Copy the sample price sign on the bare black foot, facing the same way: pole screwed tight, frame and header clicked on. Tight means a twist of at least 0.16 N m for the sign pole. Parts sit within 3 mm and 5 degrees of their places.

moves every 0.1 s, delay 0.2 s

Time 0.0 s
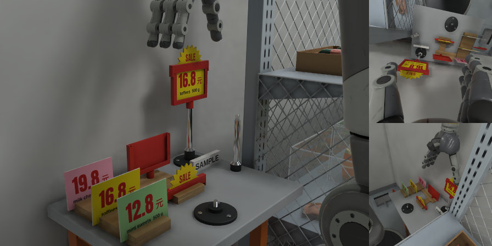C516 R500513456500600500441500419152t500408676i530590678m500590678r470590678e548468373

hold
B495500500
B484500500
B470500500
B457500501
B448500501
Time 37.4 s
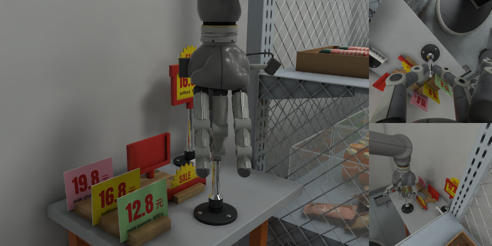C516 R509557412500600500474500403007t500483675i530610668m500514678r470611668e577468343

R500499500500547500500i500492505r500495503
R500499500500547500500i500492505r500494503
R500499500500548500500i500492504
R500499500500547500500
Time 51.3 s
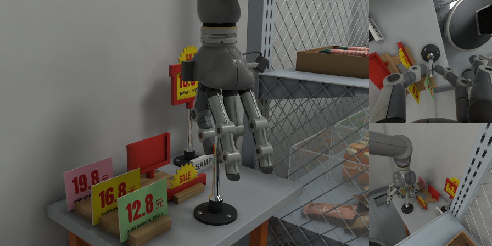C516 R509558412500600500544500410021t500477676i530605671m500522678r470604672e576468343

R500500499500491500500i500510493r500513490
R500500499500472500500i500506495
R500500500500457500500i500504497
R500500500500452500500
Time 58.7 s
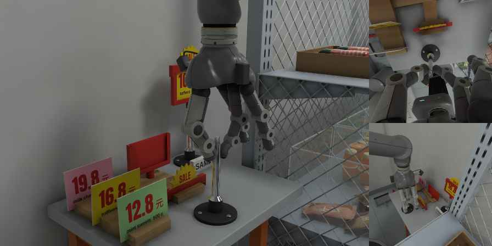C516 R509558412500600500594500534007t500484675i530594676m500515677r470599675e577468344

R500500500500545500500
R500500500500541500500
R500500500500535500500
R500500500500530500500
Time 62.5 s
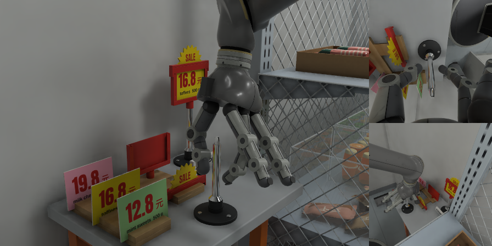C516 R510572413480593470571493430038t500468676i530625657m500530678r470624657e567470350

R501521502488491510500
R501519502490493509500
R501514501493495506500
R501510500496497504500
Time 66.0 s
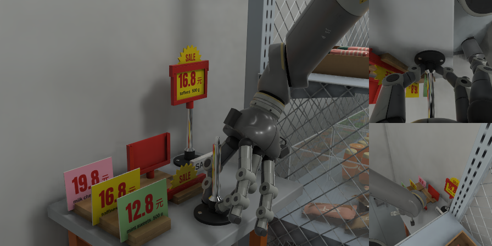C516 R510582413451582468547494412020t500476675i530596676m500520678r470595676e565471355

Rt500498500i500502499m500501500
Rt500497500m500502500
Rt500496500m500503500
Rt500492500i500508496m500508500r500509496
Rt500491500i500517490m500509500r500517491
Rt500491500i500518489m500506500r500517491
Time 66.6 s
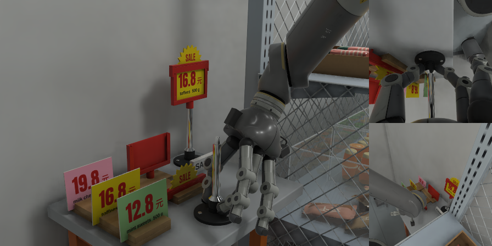C516 R511582413452582469547494412028t500473676i530599675m500524678r470596676e565471355

Ri500515489r500516489
Rt500500501i500512491r500515489
R500496500501499499500t500503500i500509493r500512491
R499490500503498497500i500506495
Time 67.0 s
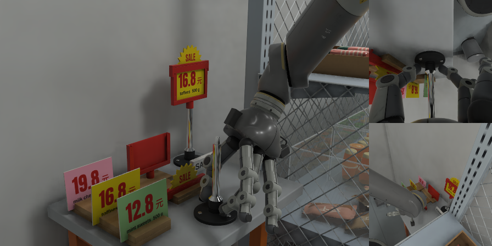C516 R511582413452582469547494412041t500465676i530621660m500530678r470620661e565472355

R498482499508494492500
R497475497513489486500i500501499r500502498
R496470497516486482500i500503497
R496468498518485480500
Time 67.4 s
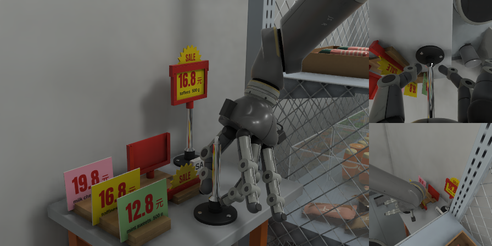C516 R510575413465590474554497416039t500468676i530622659m500530678r470623659e571469349

R496471498518486481500
R496476498517487483500
R497484499512490488500
R498493499505496494500
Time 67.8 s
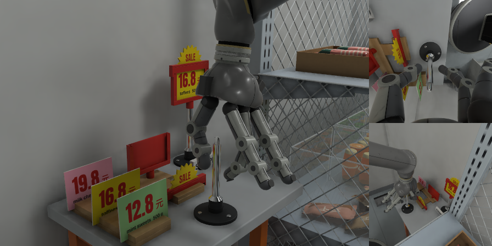C516 R510563412495600495571500429038t500468676i530622659m500530678r470623659e576468344

hold
hold
R500500500
Rt500491503i500499501m500509502r500498501
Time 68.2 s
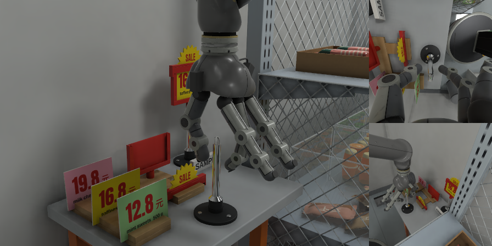C516 R509561412500600500573500432038t500468676i530622659m500530678r470623659e576468344

Rt500472507i500488509m500528505r500491507
Rt500452504i500477515m500542503r500480513
Rt500448498i500477515m500551498r500475514
Rt500464495i500480510
Ri500487506m500521496
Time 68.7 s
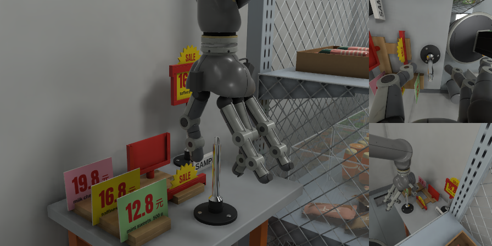C516 R509561412500600499573500432117t500429682i530604672m500569683r470602674e576468344

Rt500489496r500496501
Rm500503499
R499500501500497500500t500500498i500494500m500497499r500495500
R495499506500486500500t500511499i500487500m500489499r500487500
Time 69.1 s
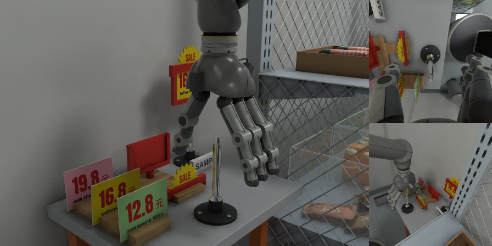C516 R509561412500600499573500432152t500410677i530591678m500590679r470591678e576468344

R490498511500475499500
R488498513500469499500t500510499i500489499m500490499r500489499
R487498514500466499500t500508500i500489500m500489500r500489500
R487498514500465499500t500507500i500488500m500488500r500488500
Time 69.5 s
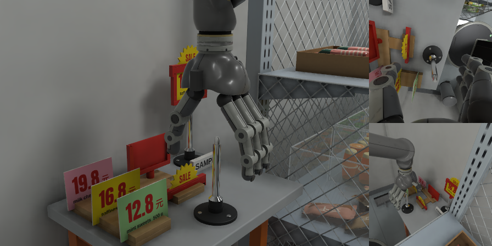C516 R506561416501600500591499460136t500419676i530577678m500578678r470577678e570469345

R487498514500466499500t500507500i500487500m500488500r500488500
R487498514500466499500t500507499i500488500m500488500r500488500
R487498514500466499500t500507499i500488500m500488500r500488500
R487498514500466500500t500508500i500488500m500488500r500488500
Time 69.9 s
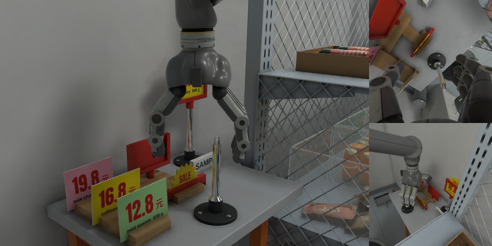C516 R500560423503600500599497512114t500427676i530563678m500564678r470563678e561472349

R488498514500466500500t500509500i500488500m500488500r500488500
R488498514501466500500t500510500i500488500m500488500r500488500
R487498514501466500500t500511500i500488500m500488500r500488500
R487498513501466499500t500511500i500488500m500488500r500488500
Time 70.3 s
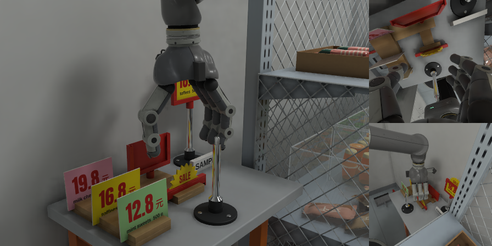C516 R495559428504600502583496556094t500435676i530550678m500552678r470551678e555474353

R487498514501466499500t500511500i500488500m500488500r500488500
R488498514501466500500t500511500i500488500m500488500r500488500
R488498514501466501500t500512500i500488500m500488500r500488500
R488498514501466501500t500512500i500488500m500488500r500488500
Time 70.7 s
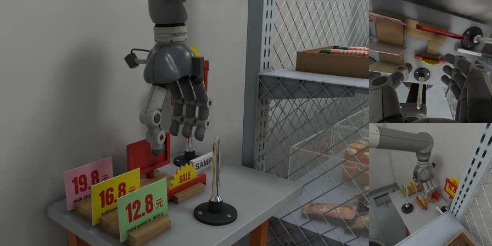C516 R489558435503600505537494593065t500448676i530535678m500536678r470535678e551477358

R487499514502466500500t500512500i500495500m500489500r500494500
R488499514502466500500t500512500i500495500m500495500r500495500
R488499514501466501500t500512500i500496500m500496500r500496500
R488499514501466501500t500513500
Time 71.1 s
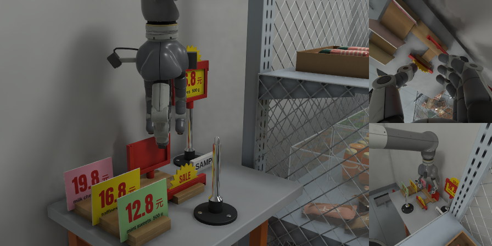C516 R484557441500600507492493599042t500459676i530525678m500524678r470525678e549480363

R487500514501467501500t500509500i500499500m500499500r500499500
R488500513501469501500t500505498i500496499m500496499r500496499
R491501512501473501500t500503500i500499500m500499500r500499500
R495500507501484501500t500505498i500498499m500498499r500497499
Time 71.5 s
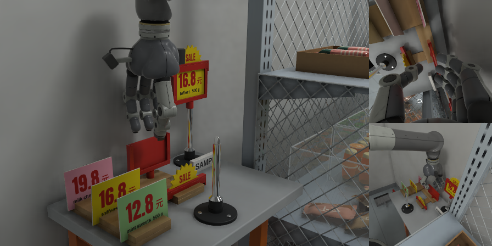C516 R478557447495600507443492582027t500472676i530522678m500522678r470522678e547483370

Rt500510498i500496499m500496499r500496499
Rt500500501i500501500m500501500r500501500
Rt500503500i500499500m500499500r500499500
R500501500t500498502i500503501m500503501r500503501
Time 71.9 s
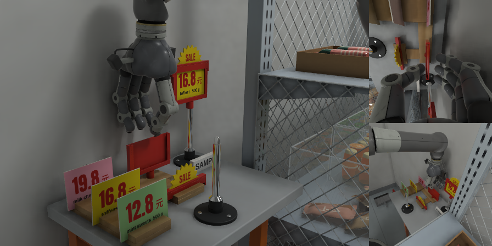C516 R476557450493600507428490569017t500478674i530519677m500519677r470519677e547484372

R500508499t500499501
R500516499
R500521500
R500520500
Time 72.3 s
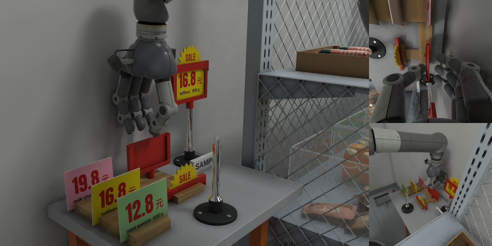C516 R476561449493600507429490569021t500477676i530521678m500521678r470521678e547484372

R501517500
R501512500500500500500
R500506500
hold
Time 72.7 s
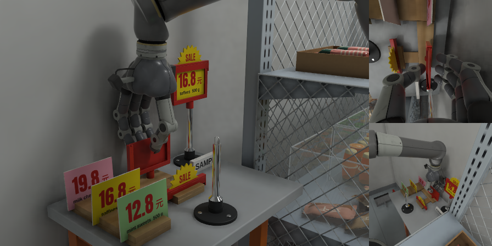C516 R476568450493600507429490569022t500476676i530521678m500521678r470521678e546484372

hold
hold
Rt500505500i500495500m500495500r500495500
hold
Rt500506500i500495500m500495500r500495500
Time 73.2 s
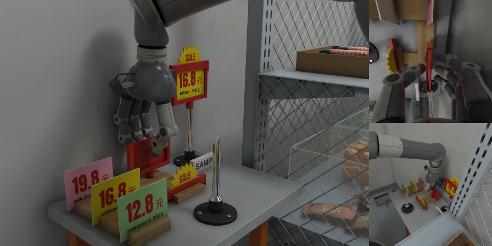C516 R476569450493600507429490569018t500478676i530520678m500520678r470520678e546485372

Rt500505500i500495500m500495500r500495500
Rt500505500i500495500m500495500r500495500
Rt500505500i500495500m500495500r500495500
Rt500505500i500495500m500495500r500494500
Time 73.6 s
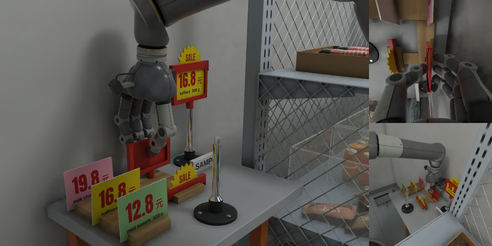C516 R476569450493600507429490569008t500483676i530514678m500514678r470514678e546485372

Rt500505500i500495500m500495500r500495500
Rt500505500i500495500m500495500r500495500
Rt500508496i500497498m500497498r500497498
Rt500515492i500493496m500493496r500493496
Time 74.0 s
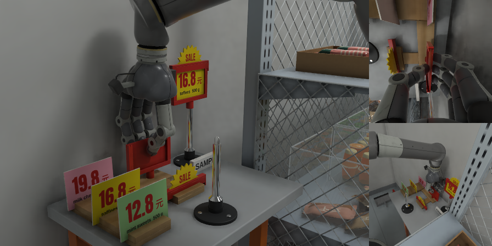C516 R476569450493600507429490569000t500487677i530510679m500510679r470510679e546485372

Rt500522488i500490495m500490495r500490495
R500495500t500520489i500490495m500490495r500489495
R500486500i500489495m500489495
R503475497t500520490r500489495
R508465491i500489496
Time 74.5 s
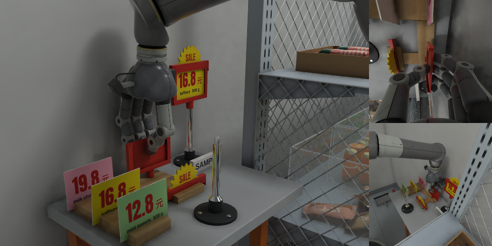C516 R476566450493600507428490569000t500489675i530510677m500510677r470509678e546484372

R515460484
R522461476
R527465470
R530469466
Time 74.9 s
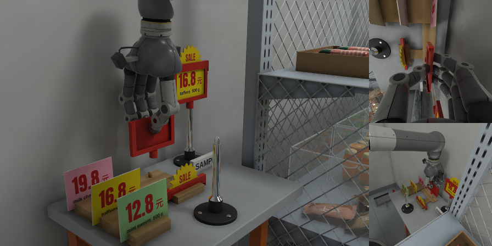C516 R482550443493599507429490569000t500489675i530510678m500509677r470509678e554478365

R532472464
R533474464
R533476464
R532479465
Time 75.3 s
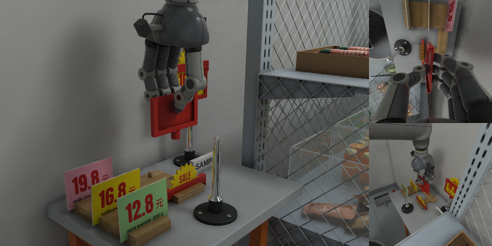C516 R496537427492599507429489569000t500489675i530510678m500509677r470509678e570470351

R528484469
R520491477
R511497487
R504500495
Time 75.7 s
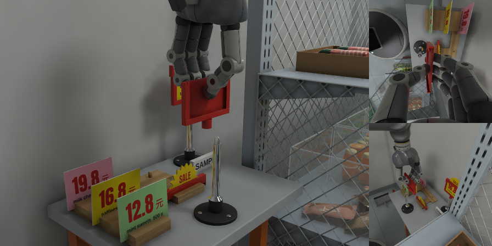C516 R508530414492599508429489569000t500489675i530510678m500509677r470509678e585467341

hold
R500501500499500499500
hold
R500500500
